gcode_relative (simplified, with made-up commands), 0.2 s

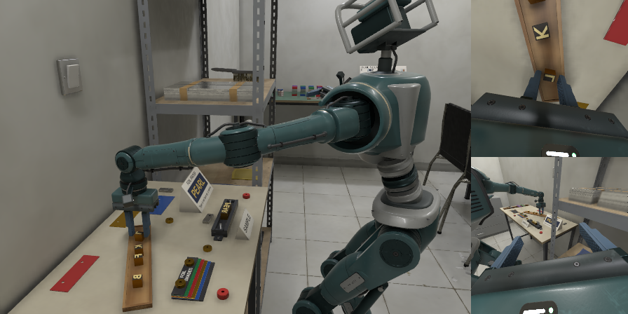R 331 -311 286, 30 95 -7, 93 -28 26, 110. L 505 552 33, 0 -1 -100, 91 41 0, 32. Base. Camera -199 1143 534, 52 -79 -31, -84 -55 -1

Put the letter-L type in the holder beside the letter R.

T2 G91 G1 X-0.4 Y0.0 Z-1.8
